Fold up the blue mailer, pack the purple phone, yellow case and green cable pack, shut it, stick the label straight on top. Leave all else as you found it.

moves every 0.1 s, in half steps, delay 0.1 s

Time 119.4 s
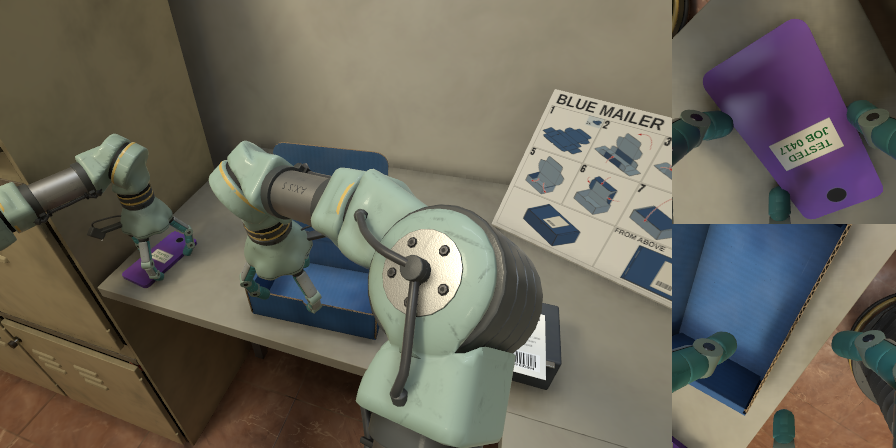C540 R478624360507598520467521408077t500454646i541523647m460523647e519553295 L403650405500600500411500546084t500558646i539474646m462474646e359593349

L501442496i491509498m509510498
L502434498
L502446498
Lt500484498i488508498m513509497
R500498498 Lt500486498i488507498m512507498
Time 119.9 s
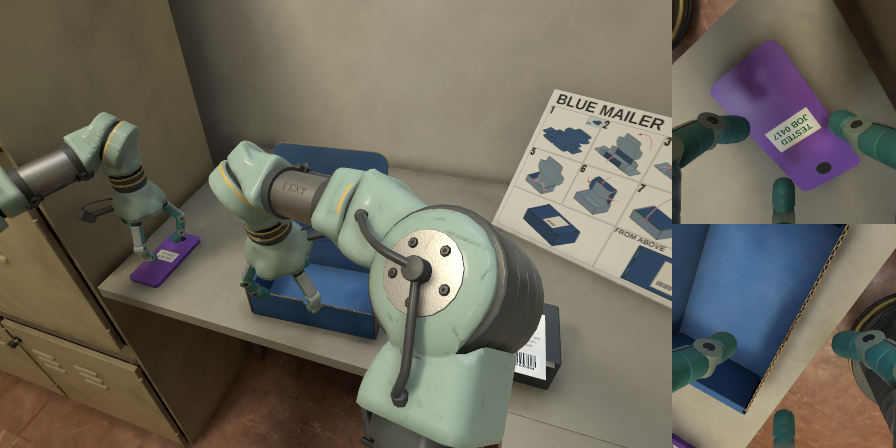C540 R478624360507598520467522408077t500454646i541523647m460523647e519553295 L403639405500600500411500546054t500540645i528483644m472484644e361587348

Lt500497501i500500502m500500502
Lt500499502i501499503m498499503
Lt500499502i501500503m499499503
hold
L501494496t500502500i506497500m494497500
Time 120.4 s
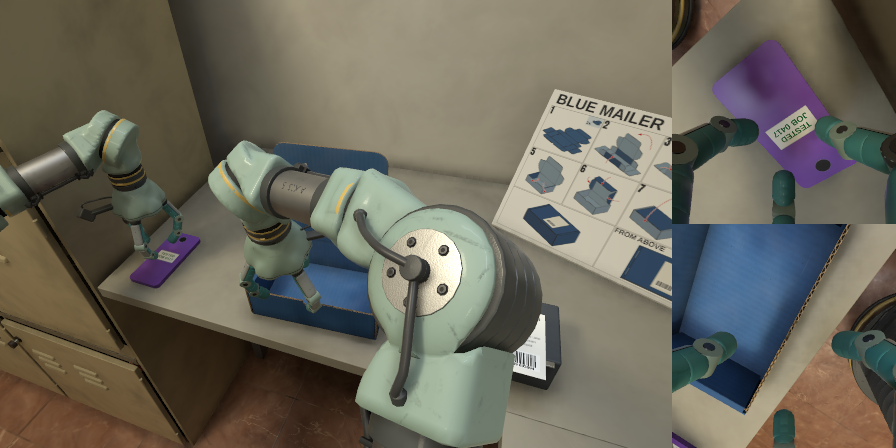C540 R478624360507598520467521408077t500454646i541523647m460523647e519553295 L403639405500600500411500546043t500533647i525486647m476486646e361587348

L502482498t500512500i514492500m485492500
L502466498t500520500i520488500m479488500
L502456498t500524500i523486500m477487500
L501456496t500520500i519489500m481489500
L499468496
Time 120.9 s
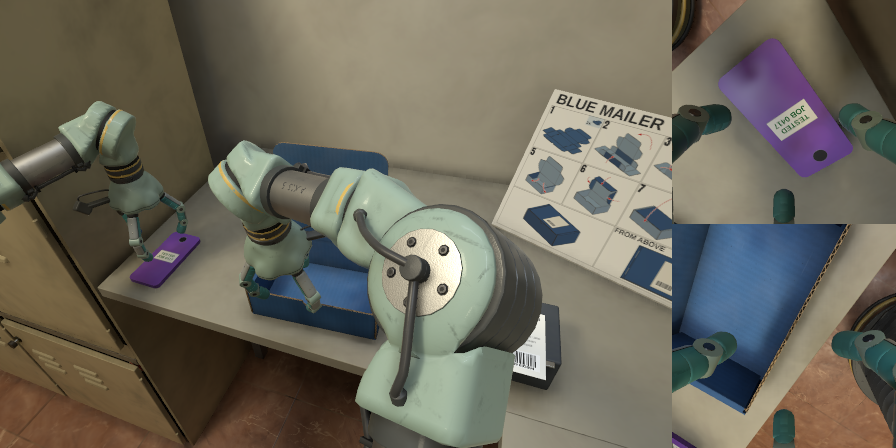C540 R478624360507598520467521408077t500454646i541523647m460523647e519553295 L403634405500600500412500547101t500559647i550471647m450471647e362584348

hold
Lt500502500
hold
hold
hold
L510518499500492500500t500502500i502499500m498499500
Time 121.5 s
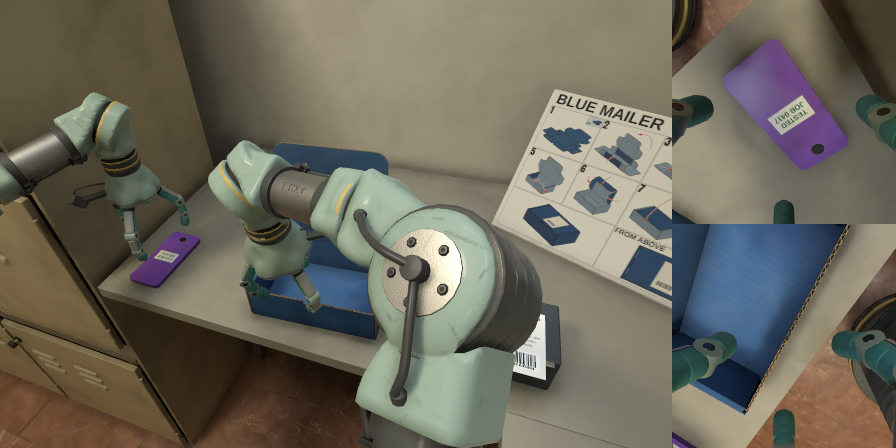C540 R478624360507598520467521408077t500454646i541523647m460523647e519553295 L403632405500600500411500546112t500564647i555468647m445468647e362582348

L516538500500486500500
L520554501500480500500
L518552501500480500500
L514534500
L508516499
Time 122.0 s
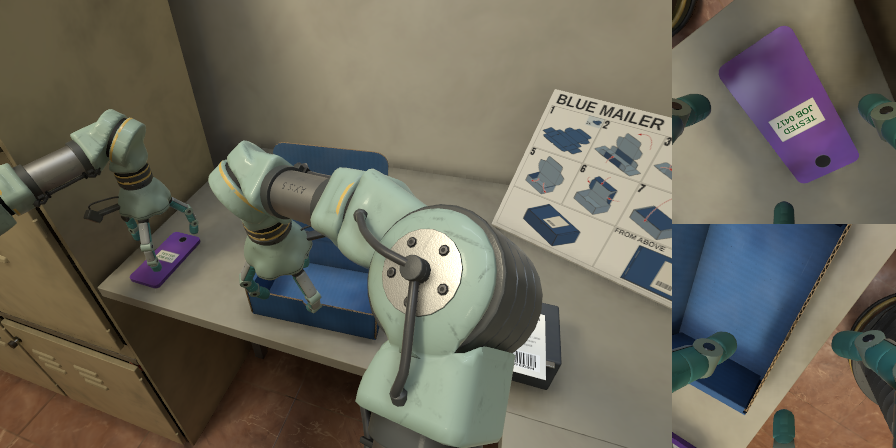C540 R478624360507598520467521408077t500454646i541523647m460523647e519553295 L406640406500600500407500537116t500566647i557467647m443467647e363587349

hold
hold
hold
L502512498
L502526498
L501536496500498500500
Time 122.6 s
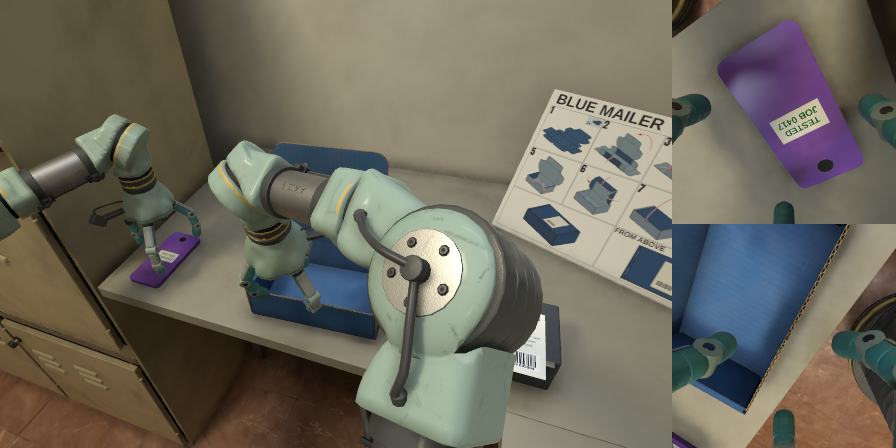C540 R478624360507598520467521408077t500454646i541523647m460523647e519553295 L407643406500600500407500536116t500566647i557467647m443467647e364590350

L499536496
L500534498
L502532498
L502522498
hold
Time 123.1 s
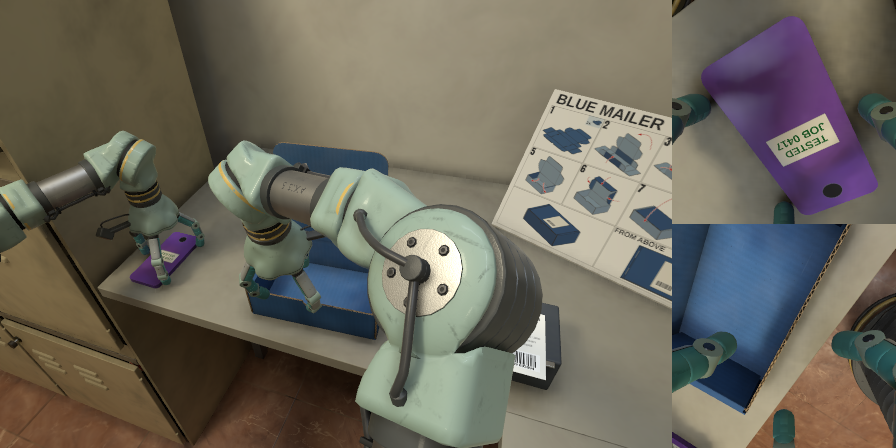C540 R478624360507598520467521408077t500454646i541523647m460523647e519553295 L407650406500600500406500535116t500566647i557468647m443467647e363594350

Lt500493500i496502500m504502500
Li496502500
Lt500494500i495502500
Lm505503500
Li494503500
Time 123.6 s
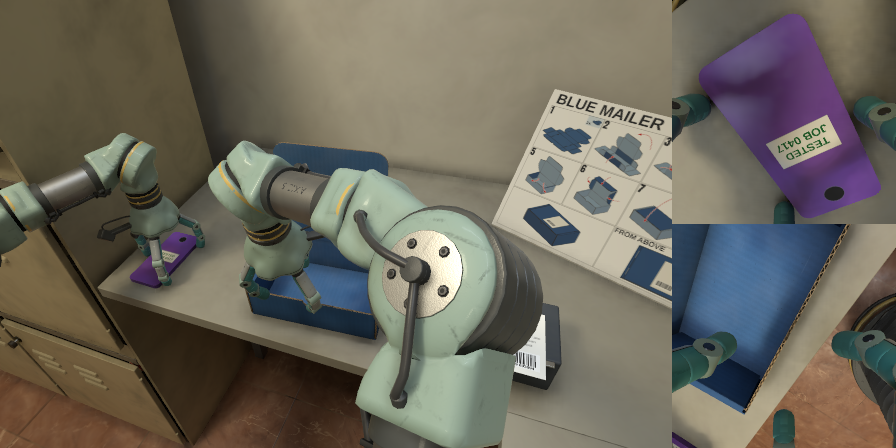C540 R478624360507598520467521408077t500454646i541523647m460523647e518553295 L407651406500600500406500535110t500562647i556468646m445469646e363594351

Lt500502500i494503501m505503501
Li494503501m506503501
Li493503501
Li494503501
Li494503501
Li494503501
Lm505502500
Lm501500500
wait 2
Li498500500
Lt500493501i491505501m509505501
Lt500486500i483509500m517509500
Lt500481500i477513499m523513499
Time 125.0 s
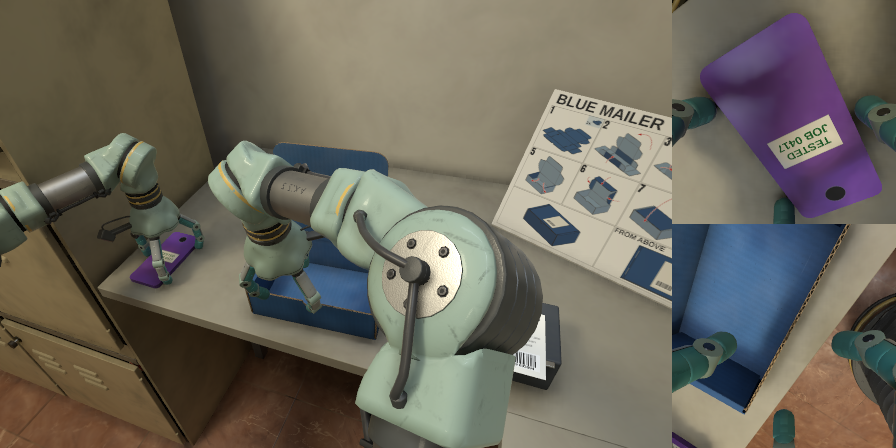C540 R478624360507598520467522408077t500454646i541523647m460523647e518553295 L407650406501600500406501535103t500562647i552471646m450471646e363594350

L499508496t500484499i480511498m519511498
Lt500482498i484511498m517512497
Lt500480498i488511498m514513497
Li489512499m512513498
Lt500482499m511514498
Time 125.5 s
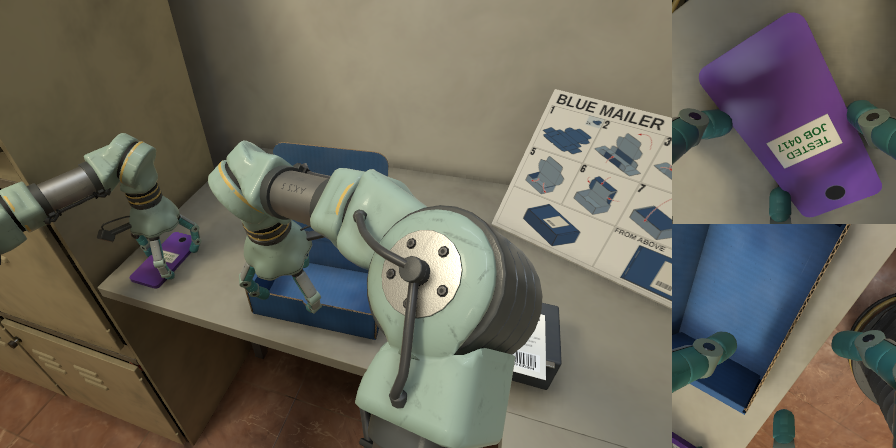C540 R478624360507598520467521408077t500454646i541523647m460523647e518553295 L407650406501600500406501535086t500557646i540474646m461474646e362594350

hold
Li490514499m510515498
hold
Lm510516498
Li491514499m509516498
L498506498t500482499i493513499m508515498
L498504498
L498502498t500483499i495513499m506515499
hold
L498500498i496513499m505515499
hold
L498498498
L500496498
L500492498
L499488496
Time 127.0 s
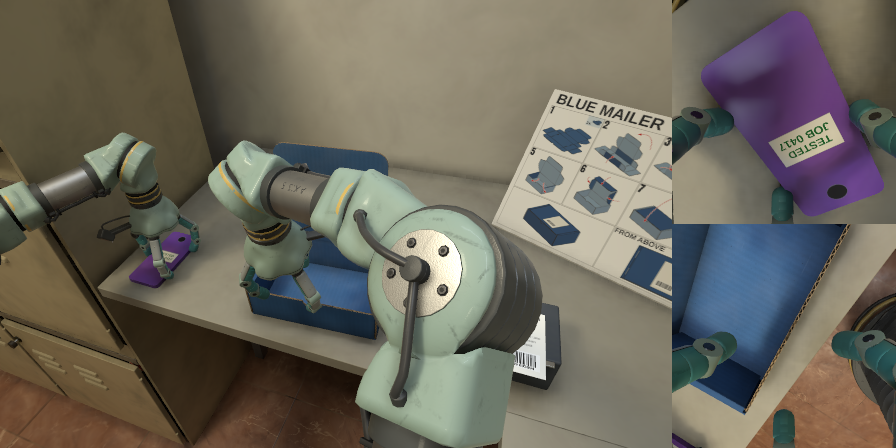C540 R478624360507598520467521408077t500454646i541523647m460523647e518553295 L407650406501600500406501535086t500559646i541475646m460475646e362594350

L501474496i496512499m505513499
L501460496i488508499m512508498
L502442498
L501434496
L502446498
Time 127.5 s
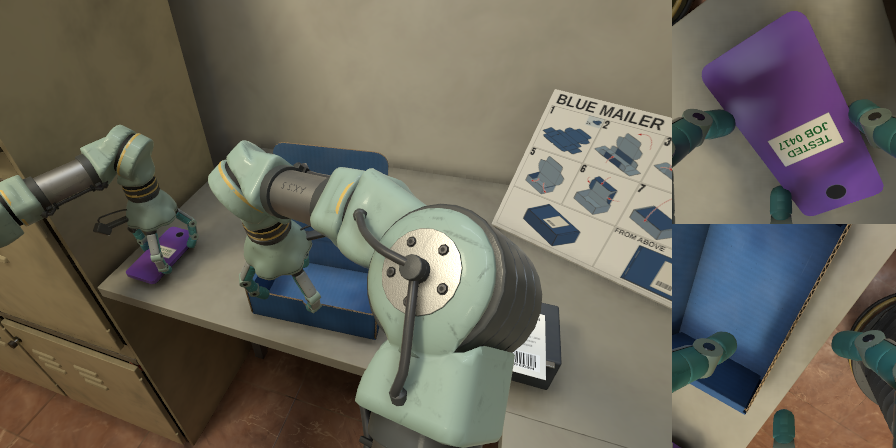C540 R478624360507598520467521408077t500454646i541523647m460523647e519553295 L406644406500600500406500535072t500551646i533480646m465476646e363589350

L501470496t500484498i488507497m514510497
Lt500486498i488507496m513508497
Lt500497501i499501501m500500502
Lt500499502i501499503m498499503
Li502499503m499499503
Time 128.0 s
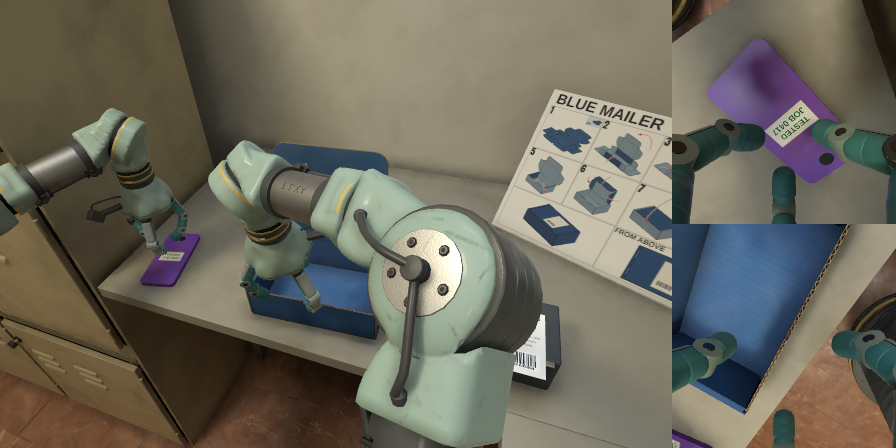C540 R478624360507598520467521408077t500454646i541523647m460523647e519553295 L407639406500600500406500535037t500531645i521488643m480488643e364587349

Lt500497501i498501502
L502494498t500503501i506496501m493496501
L502482498t500512500i514492500m485492500
L502466498t500520500i521488500m479488500
L501456496t500524500i523487500m477487500
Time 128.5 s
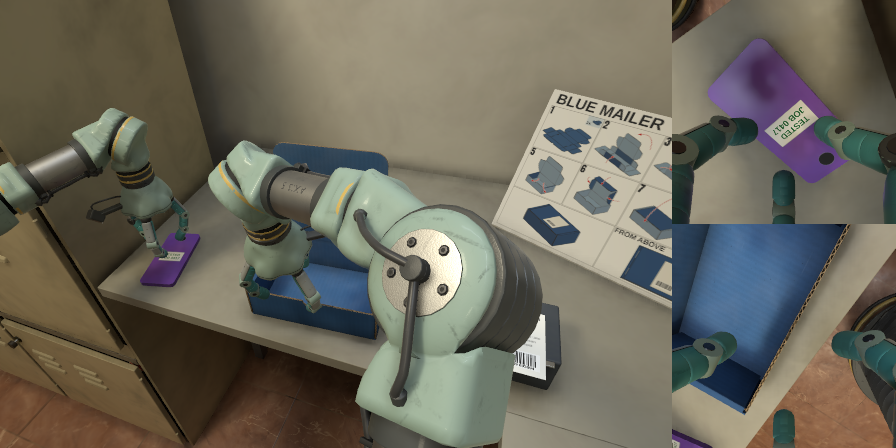C540 R478624360507598520467521408077t500454646i541523647m460523647e519553295 L407638406500600500406500535059t500539647i532482647m468482647e365586349

L501454496t500522500i521488500m479488500
L499468496
hold
hold
hold
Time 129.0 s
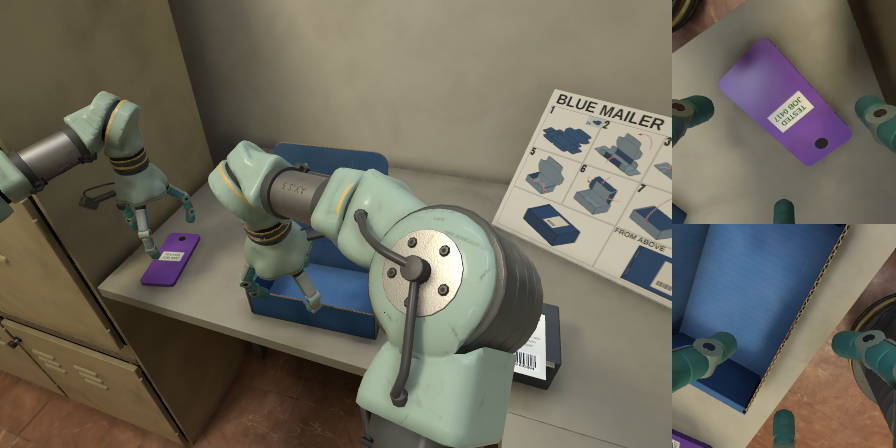C540 R478624360507598520467521408077t500454646i541523647m460523647e519553295 L407632406500600500406500535112t500564647i555468647m445468647e366583349

hold
L501496496
hold
hold
L501496496
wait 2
L506518499500484500500t500501500i501499500m499499500
L512540500500470500500
L516556502500460500500
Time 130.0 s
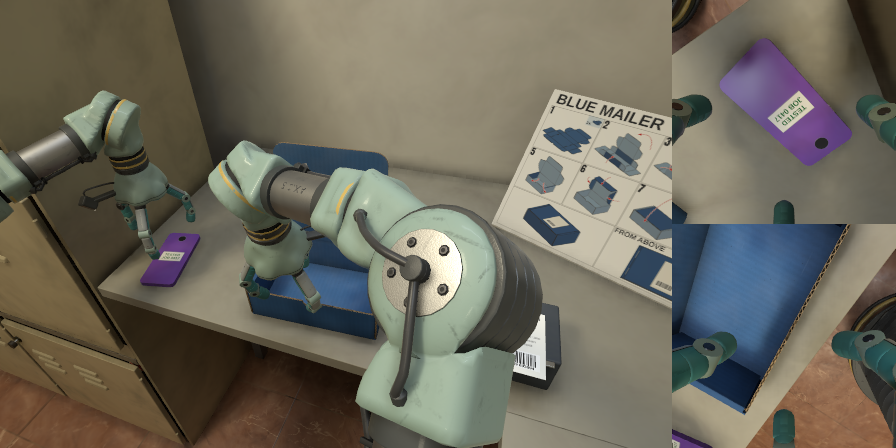C540 R478624360507598520467521408077t500454646i541523647m460523647e519553295 L407632406500600500406500533114t500565647i556468647m444468647e366583349

L517552504502462500500
L510534501502472500500
L506516499
hold
hold
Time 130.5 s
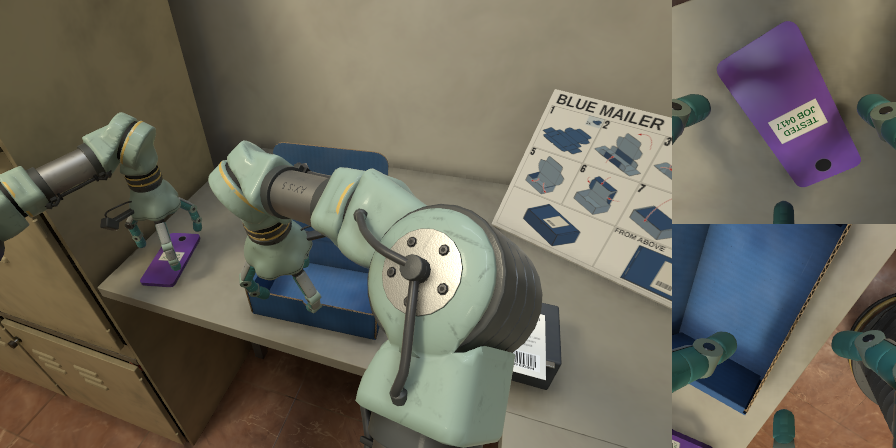C540 R478624360507598520467521408077t500454646i541523647m460523647e519553295 L409642407500600500401500510115t500565647i557467647m444467647e366589351

hold
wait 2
L502512498500502500500
L504526497
L503536495
L501536496
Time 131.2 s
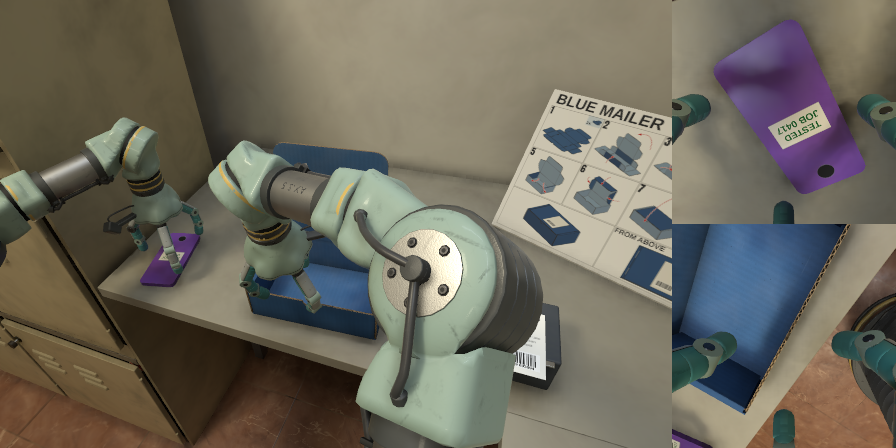C540 R478624360507598520467521408077t500454646i541523647m460523647e519553295 L410645407500600500401500511115t500565647i557467647m444467647e366590351

L501534496
L502530498
L502520498
hold
hold
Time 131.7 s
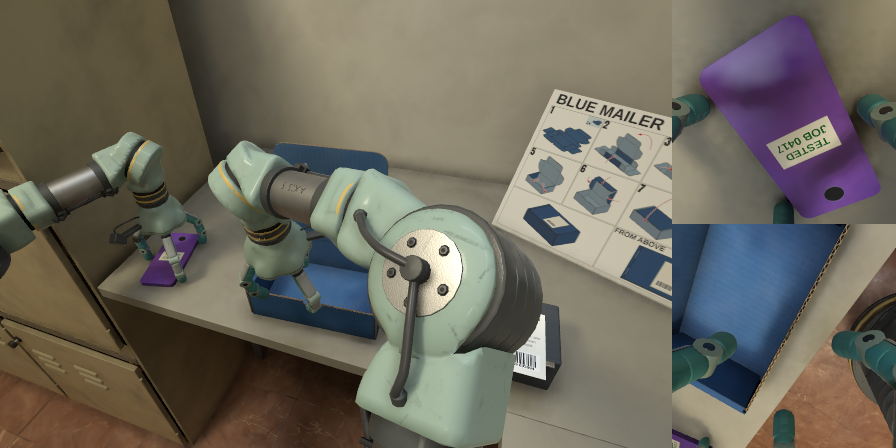C540 R478624360507598520467522408077t500454646i541523647m460523647e519553295 L410650407501600500401501511115t500565647i557467647m443467647e365595351

Lt500494500i496502500m503502500
hold
Lm504503500
Li495503500m504503500
Lm505503500
Lt500502500i494503500m505503500
Li494503501m505503500
Li494504501m506503501
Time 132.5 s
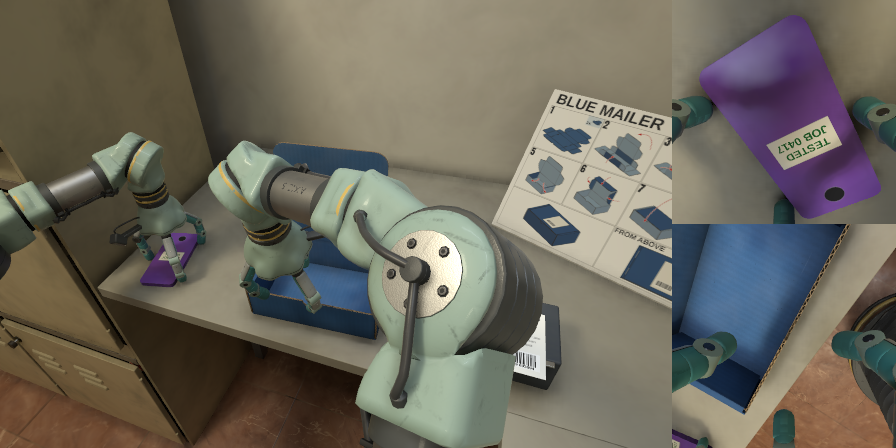C540 R478624360507598520467521408077t500454646i541523647m460523647e518553295 L410651407501600500401501511108t500563647i554469646m448470646e365595351

Li494504501m506503501
hold
hold
Li494503501
Lm505502500
hold
Li499500500m505503500
Lm505503500
hold
hold
Lm505503501
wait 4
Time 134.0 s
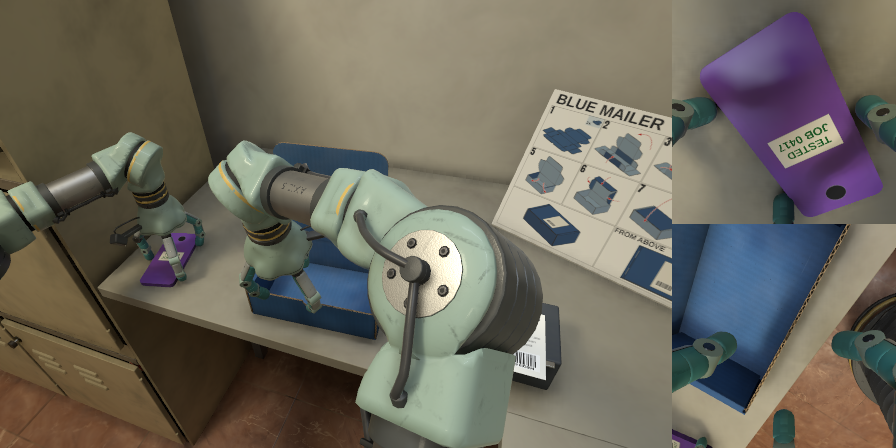C540 R478624360507598520467521408077t500454646i541523647m460523647e518553295 L410650407501600501401501511104t500564647i553470646m453472646e365595351

Lm500501500
Lt500491500i490505501m507505500
Lt500484500i483509500m515509499
Lt500480499i477513499m522513497
hold
Lt500480499i484511499m517514497
Lt500479498i486512498m512514497
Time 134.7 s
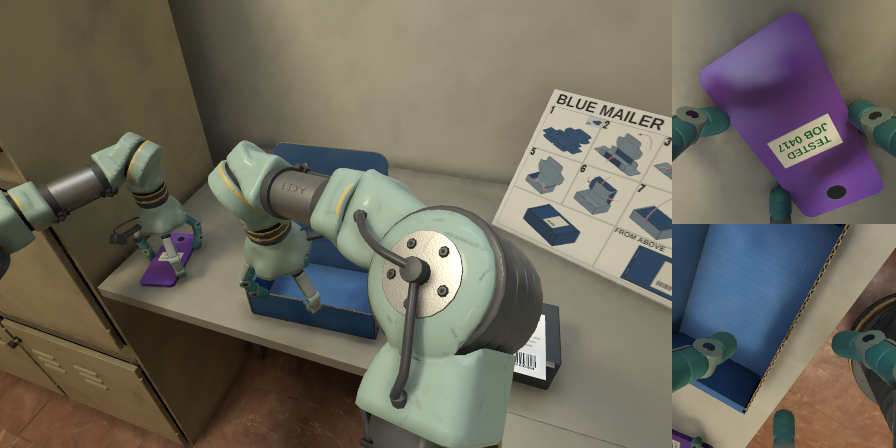C540 R478624360507598520467522408077t500454646i541523647m460523647e518553295 L410650407501600500401501511086t500558647i542474646m463474646e365595351

Lt500480498i488512498m510515497
hold
Lt500481499m510516498
Li489513499m509517498
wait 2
Lt500481499i491512499m507517497
L498504498t500482499i493512499m506517498
L498502498
L498500498i494511499m505517498
Lt500482499i495511499m505516498
hold
L500498498i496512499m505515498
L500496498
L500492498
L500486498
L500474498
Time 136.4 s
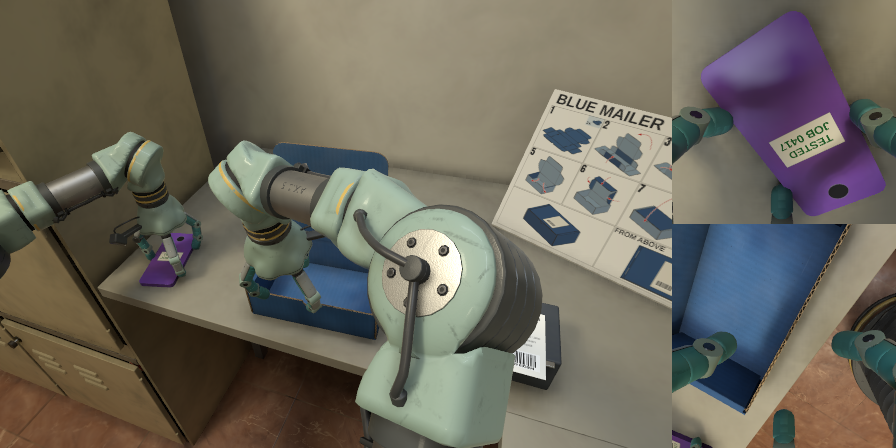C540 R478624360507598520467521408077t500454646i541523647m460523647e518553295 L410650407501600500401501511085t500559646i541475646m462476646e365594351

L502458498
L501442496
L501434496t500482500i497512499m505514498
L501448496
hold
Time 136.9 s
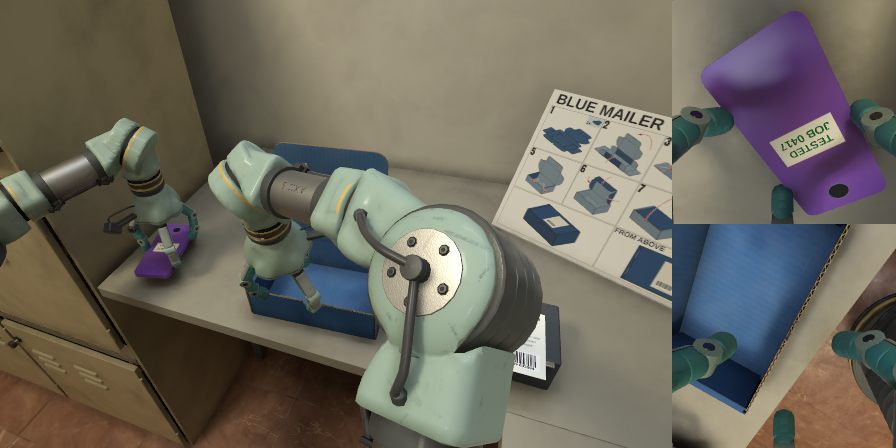C540 R478624360507598520467521408077t500454646i541523647m460523647e519553295 L410643407500600500401500511085t500560646i541476646m462477646e366590351

L501488496
hold
hold
R503498492 L521484477500516502500
R506496487 L543470451500534502500
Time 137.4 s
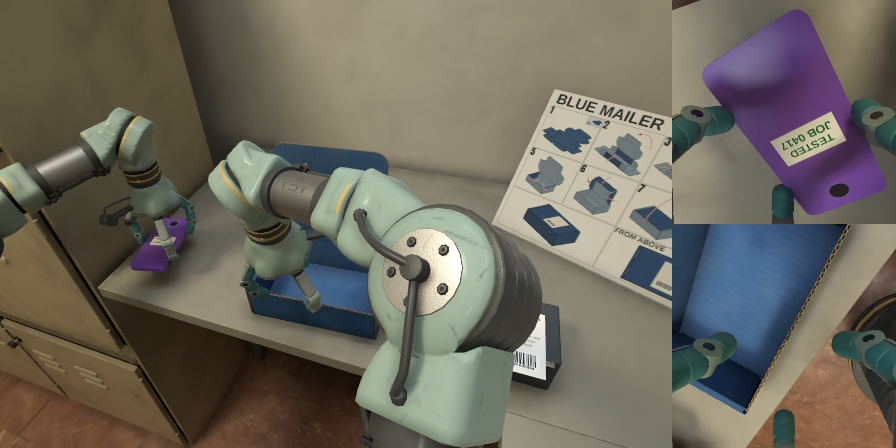C540 R478624360507598520467521408077t500454646i541523647m460523647e519553295 L410639406500600500401500512086t500560646i542477646m462477646e367587350

R509496480 L573452420500558500500
R512494474 L591440402500572500500
R514496470 L603434390500580500500
R515496465 L609436389500584502500
R519496463 L617444402498586500500
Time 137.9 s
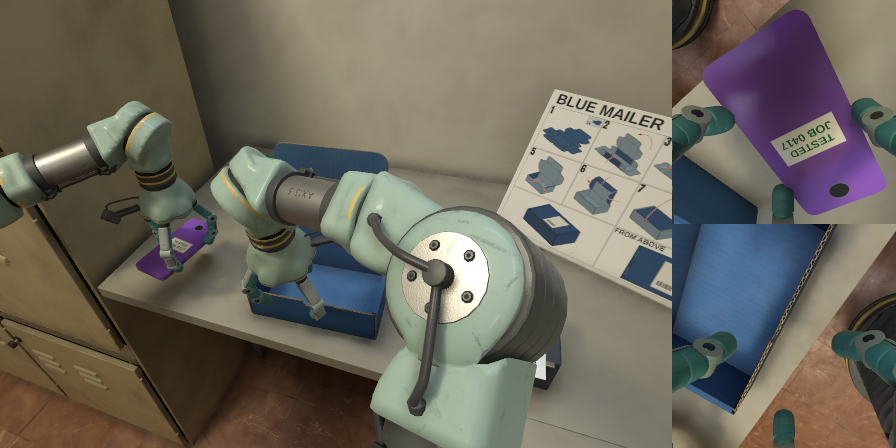C540 R480624356507598520467522408077t500454646i541523647m460523647e521552292 L426629390500600501415500553085t500560646i542477646m462477646e368581349

R520494461 L627456419498590500500
R520494459500502502500 L635476442498588500500
R520494461 L642490463500586500500
R519496463 L643502481500582500500
R515496467 L644508491500580500500
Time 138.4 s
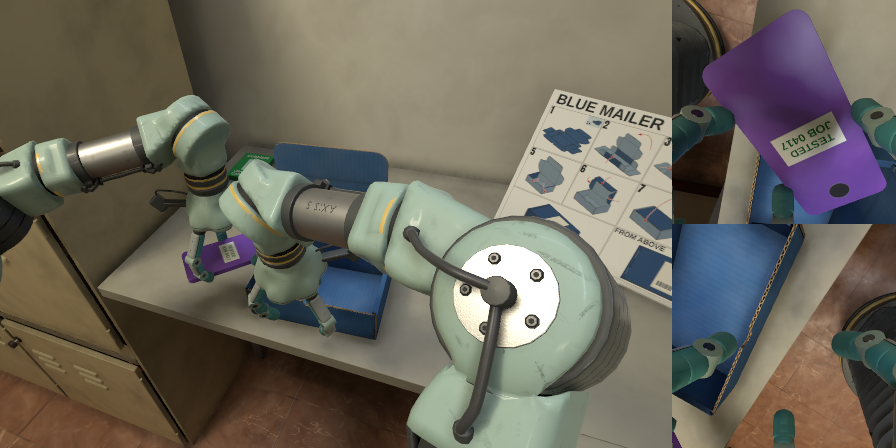C540 R484623348506598521466522408077t500454646i541523647m460523647e528550286 L456623376500600500469500595085t500560646i542477646m462477646e392573349

R514496472 L643510497500578500500
R510496474 L639510498500576500500
R509496478 L621508498502568500500
R506496483 L595506498502554500500
L557502500502534498500
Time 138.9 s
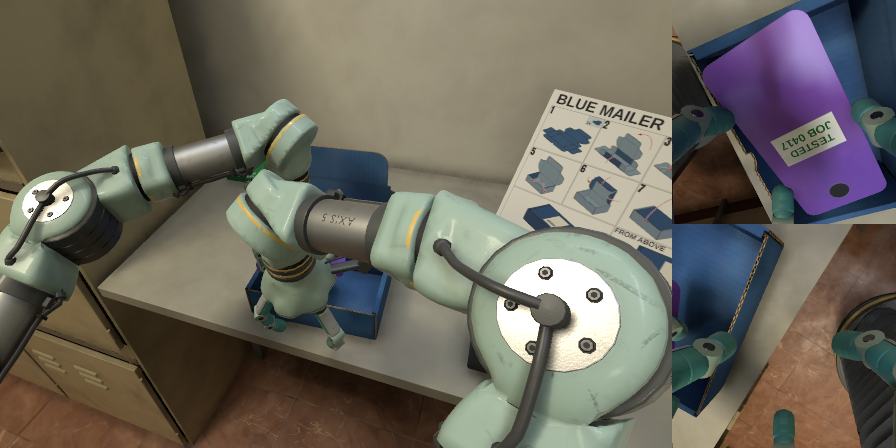C540 R487623343506598521466522408077t500454646i541523647m460523647e531549283 L482626375499600499517501598085t500560646i542477646m462477646e417575344

hold
L504498499
R498498498
hold
hold
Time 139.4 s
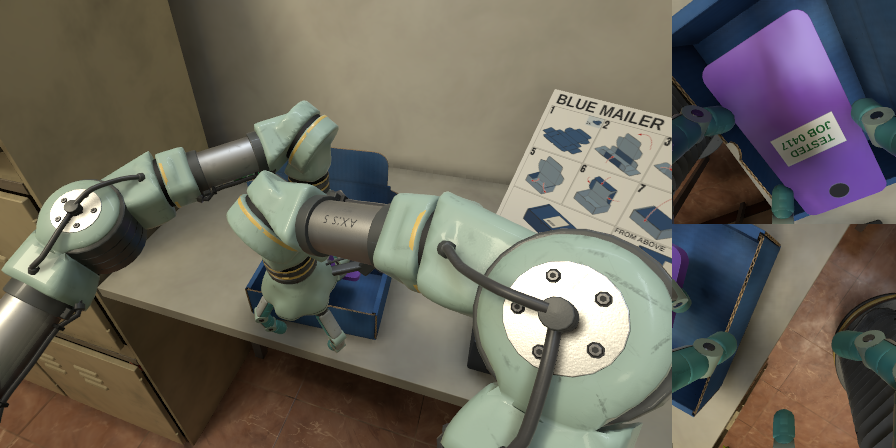C540 R487623342506598521466521408077t500454646i541523647m460523647e532548282 L487626375500600500528500596085t500560646i542477646m462477646e426576342

hold
hold
R496498499 L494498499
hold
hold
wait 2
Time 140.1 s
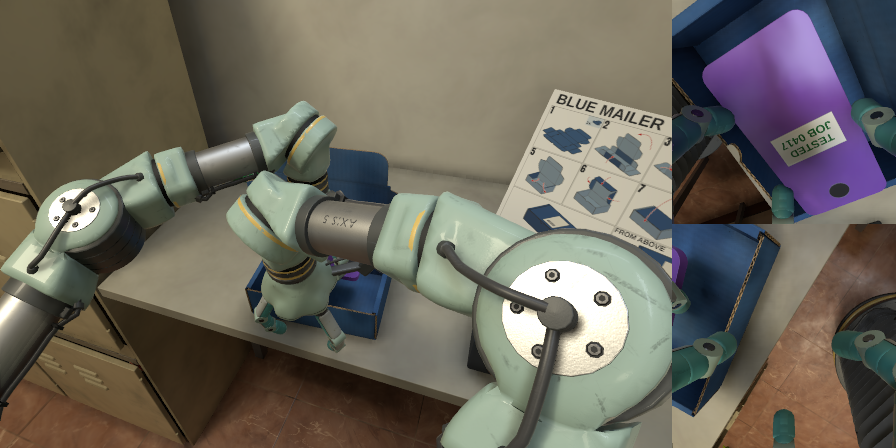C540 R487623343506598520466521408077t500454646i541523647m460523647e532548283 L487627376500600500528500596085t500560646i542477646m462477646e425576342

L497526496
L497554496
L497582496
L498588498
L498580498
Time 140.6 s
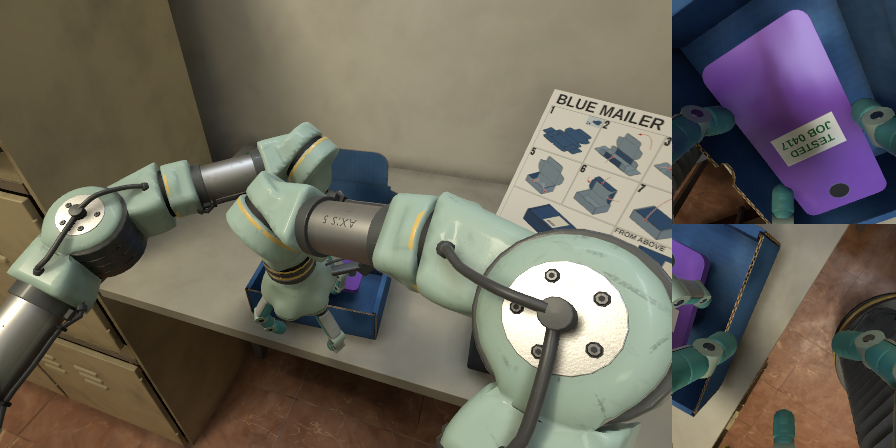C540 R487623343506598521466521408077t500454646i541523647m460523647e532548283 L487636376500600500528500596085t500560646i542477646m462477646e424580344

L499568496
L500550498
L498538498t500486500i497506500m504509499
L498522498t500495500i499503500m501503500
Lt500501500i501500500m499500500
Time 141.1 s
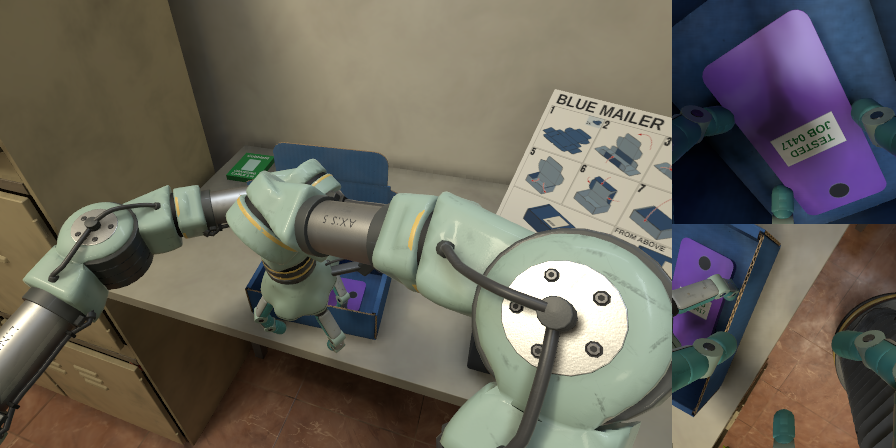C540 R487623343506598521466521408077t500454646i541523647m460523647e532548283 L487650375500600500528500596086t500561646i542476646m462477646e422589348

Lt500502500i502499500m498499500
Lt500503500i503499500m496498500
Lt500503500i505498500m495498500
Lt500507500i514493500m483491500
Lt500503500i515492500m480490500
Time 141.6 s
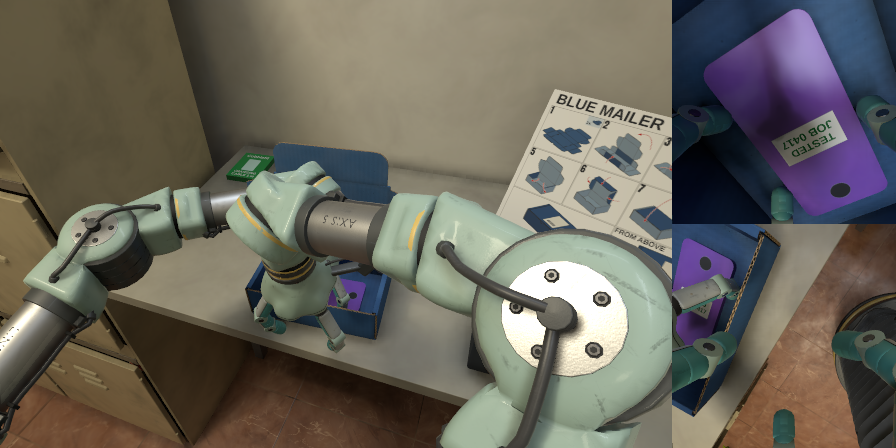C540 R487623342506598521466521408077t500454646i541523647m460523647e532548283 L487650376500600500527500596097t500567646i546474646m457474646e422589348

Lt500498500i514492499m481491499
Lt500494501i504497500m487494499
L499496496t500495500i498501500m492497499
L499476496t500497500i496502501m499500500
L499452496t500493500i494503501m507503501
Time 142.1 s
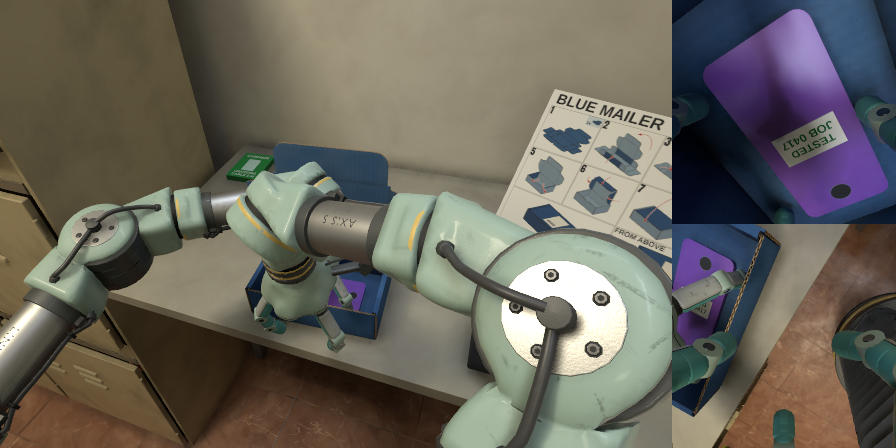C540 R487623343506598520466521408077t500454646i541523647m460523647e532548283 L487650375500600500528500596117t500563647i557468646m438465646e422589348

L498414498t500489500i490505501m515508502
L498390498t500487500i484509501m520511502
L498388498t500490500i486508500m516509501
L499406496t500509500i507496499m495497499
L499440496t500513500
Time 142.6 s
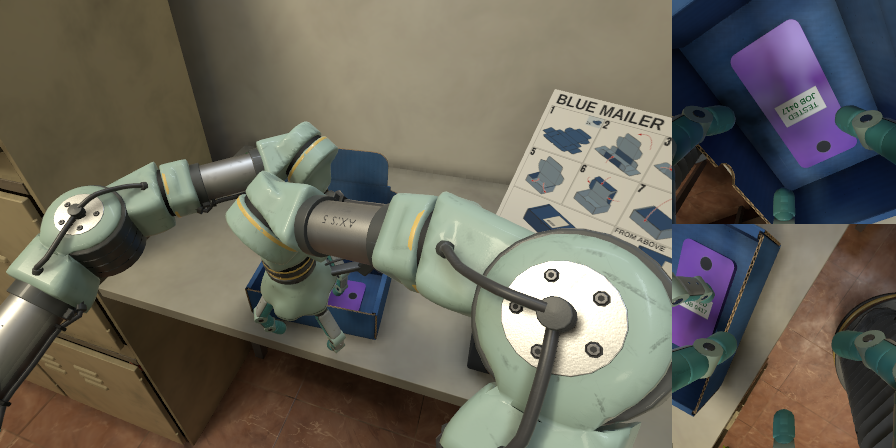C540 R486623342506598521466521408077t500454646i541523647m460523647e532548283 L487630375500600500528500596084t500551647i542476647m456475648e424578343

hold
hold
hold
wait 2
R494498487 L501482482t500506500i506497500m495497500
R488498475 L505464467t500507500i507496500m493496500
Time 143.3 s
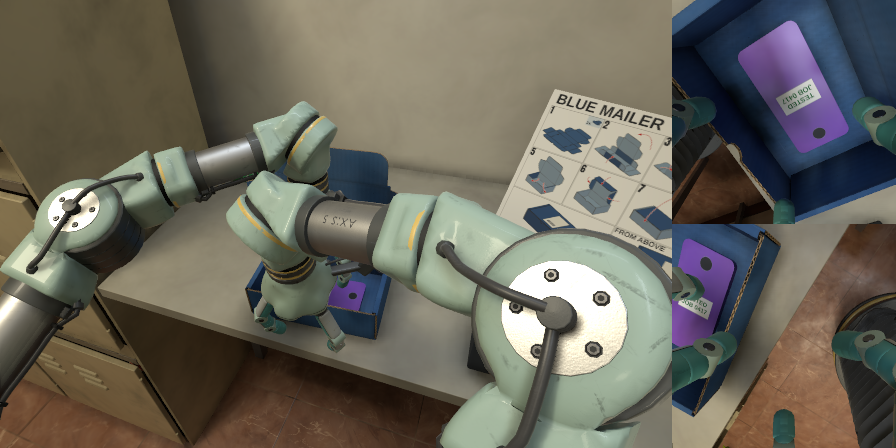C540 R487623343506598520466521408077t500454646i541523647m460523647e532548283 L487627375500600500528500596108t500562647i553469646m446469646e425576342

R482498460 L514438443t500506500
R479496451 L517420427
R476496447 L522412416
R476496447 L520412416
R479498457 L518428431
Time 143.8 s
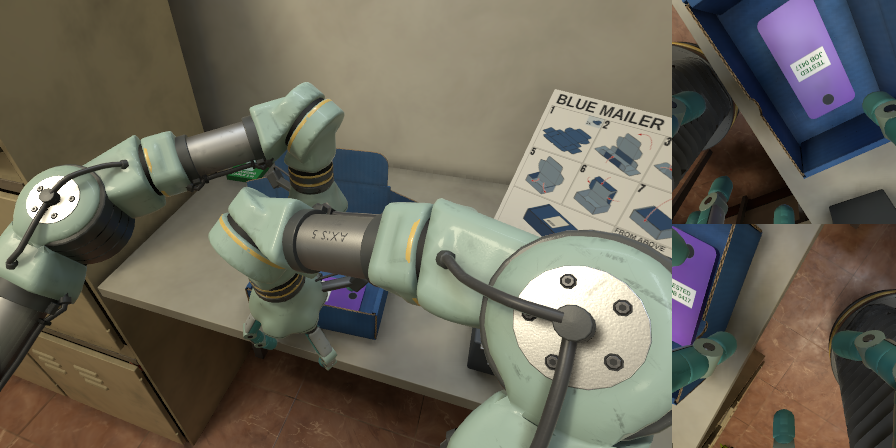C540 R483623334506598521466522408077t500454646i541523647m460523647e532546280 L491613363500600500528500596123t500569647i560466647m440465647e426565336

R483500466 L512446448
R489498481 L506468469
hold
hold
hold
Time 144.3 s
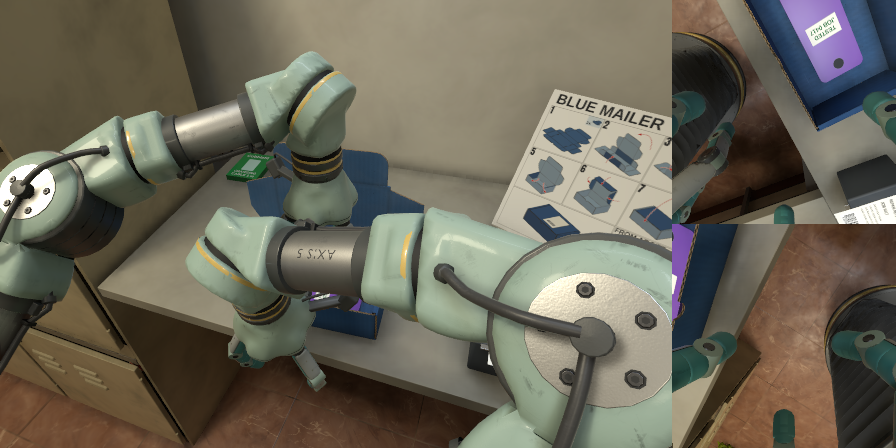C540 R480623329506598521466522408077t500454646i541523647m460523647e532545279 L493604354500600500528500596123t500569647i560466647m440465647e428561332

B501500499
B505501493
B514504480
R500500500 B525506465
B536508451
